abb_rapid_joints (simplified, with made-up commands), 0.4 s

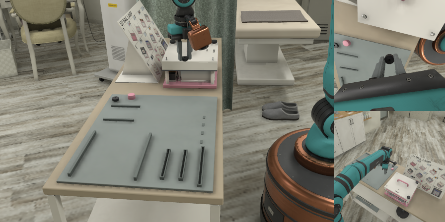R joints -31 0 103 0 76 -109, 568 310 166, 0 1 -100, -64 -76 -1, 25. Camera -35 1363 610, 48 -73 -48, -85 -53 -5
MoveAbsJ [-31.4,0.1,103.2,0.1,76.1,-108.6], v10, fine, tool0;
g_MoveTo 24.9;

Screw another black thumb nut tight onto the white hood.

MoveAbsJ [-26.4,-6.5,109.7,0.0,76.5,-150.8], v200, fine, tool0;
g_MoveTo 0.4;
